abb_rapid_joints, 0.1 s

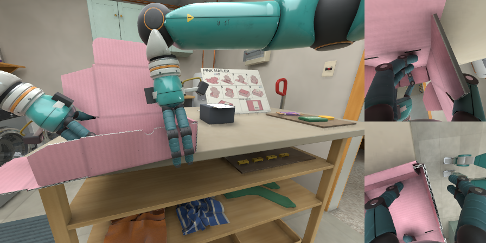R joints 101 42 -72 97 -90 98 78, 458 -70 26, -8 -14 -99, -100 2 7, 92, tips 0 -55 146, 12 55 147, -12 54 147. L joints 73 69 -58 105 -80 37 46, 548 97 28, 30 -71 -63, 95 19 23, 43, tips 0 33 145, 12 -22 144, -12 -31 147. Torso joints 428. Base. Head -13 15. Camera 191 -21 152, 95 -21 -25, -22 -98 0
T_ROB_R: MoveAbsJ [101.0,41.9,-72.0,97.2,-89.8,98.1,77.8], vmax, fine, tool0;
T_ROB_R: g_MoveTo 91.9;
T_ROB_R: Set_thumb [0.0,-54.6,145.7];
T_ROB_R: Set_index [11.5,54.5,146.9];
T_ROB_R: Set_middle [-11.5,54.3,146.8];
T_ROB_L: MoveAbsJ [72.7,68.6,-57.8,104.9,-80.3,36.7,46.0], vmax, fine, tool0;
T_ROB_L: g_MoveTo 42.5;
T_ROB_L: Set_thumb [0.0,32.9,145.2];
T_ROB_L: Set_index [11.5,-22.1,143.8];
T_ROB_L: Set_middle [-11.5,-31.4,146.6];
Set_torso [427.9];
Set_base [0.0,0.0,0.0];
Set_head [-12.5,14.5];

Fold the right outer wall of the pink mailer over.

T_ROB_R: MoveAbsJ [100.9,43.1,-71.8,97.6,-89.7,98.2,77.0], vmax, fine, tool0;
T_ROB_R: g_MoveTo 92.8;
T_ROB_R: Set_thumb [0.0,-56.1,145.7];
T_ROB_R: Set_index [11.5,54.9,146.8];
T_ROB_R: Set_middle [-11.5,55.1,146.7];
T_ROB_L: MoveAbsJ [71.7,68.3,-59.3,104.1,-81.8,37.1,45.2], vmax, fine, tool0;
T_ROB_L: g_MoveTo 62.3;
T_ROB_L: Set_thumb [0.0,33.3,145.6];
T_ROB_L: Set_index [11.5,-62.2,147.0];
T_ROB_L: Set_middle [-11.5,-31.7,146.6];
Set_torso [426.5];
Set_base [-0.1,0.0,0.0];
